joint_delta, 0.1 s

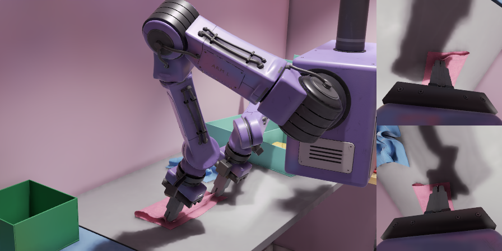R joints 70 35 76 127 -107 -109 54, 379 -80 25, 41 -9 -91, -89 17 -42, 3. L joints 123 13 26 128 -128 -41 47, 420 115 25, 41 -10 -91, 89 -17 42, 1. Torso joints 760. Base. Camera -162 1193 625, 43 -86 -29, -89 -45 2

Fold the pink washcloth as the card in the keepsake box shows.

R500500499500498499502501 L498503500503496494505499 B500500500
